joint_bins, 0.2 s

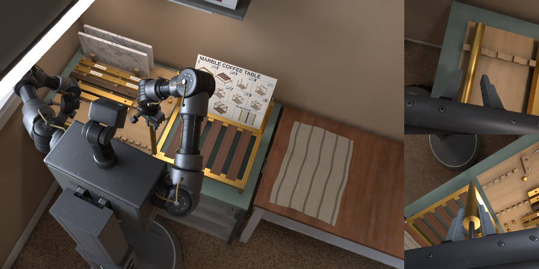R joints 124 -13 -121 109 -43 20 -138, 387 46 351, -2 0 -100, 18 98 -1, 25. L joints 75 59 -124 101 -64 -33 52, 349 549 92, -4 42 -91, 100 10 0, 35. Torso joints 869. Base. Camera -343 -457 1849, 46 17 -87, 44 -90 5

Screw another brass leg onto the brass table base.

123 128 132 129 121 122 125 0 128 129 128 128 129 128 127 82 128 128 128 128
